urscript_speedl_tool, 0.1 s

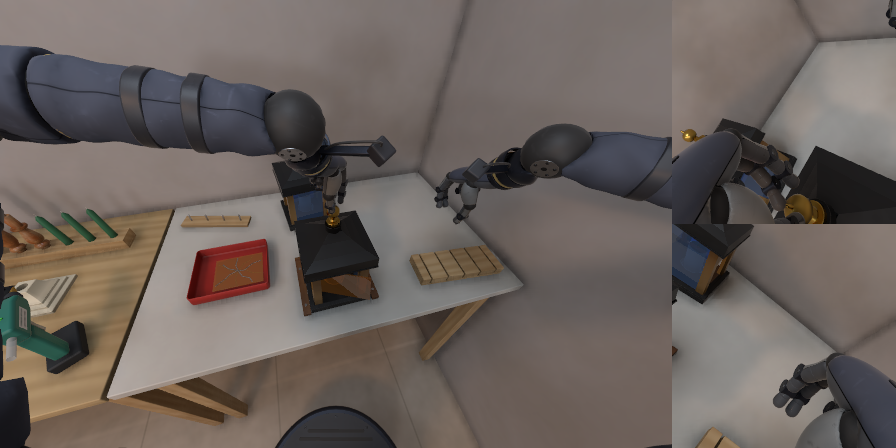R 263 347 396, -1 100 0, -26 0 97, 40, tips 15 19 125, 23 74 125, 6 74 125, -10 40 66, -22 39 60. L -6 297 360, 0 100 1, -26 1 -97, 14, tips 15 -33 124, 25 -69 127, 6 -55 122, -10 -40 66, -22 -39 60. Base. Head 0 45. Camera 590, 0 70 71, 100 0 0

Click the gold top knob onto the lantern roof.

speedl(in_tool([0.000, 0.000, 0.000, 0.00, 0.00, 0.00]), a=5) # right
rq_move(148) # right
set_thumb([0.000, 0.000, 0.000]) # right
set_index([0.000, 0.000, 0.000]) # right
set_middle([0.000, 0.000, 0.000]) # right
set_ring([0.000, 0.000, 0.000]) # right
set_little([0.000, 0.000, 0.000]) # right
speedl(in_tool([-0.001, 0.001, -0.039, 0.00, 0.00, 0.00]), a=5) # left
rq_move(239) # left
set_thumb([0.001, -0.031, -0.011]) # left
set_index([-0.004, 0.014, -0.008]) # left
set_middle([-0.004, 0.053, -0.022]) # left
set_ring([0.000, 0.000, 0.000]) # left
set_little([0.000, 0.000, 0.000]) # left
set_base([0.000, 0.000, 0.00])
set_head([0.00, 0.00])
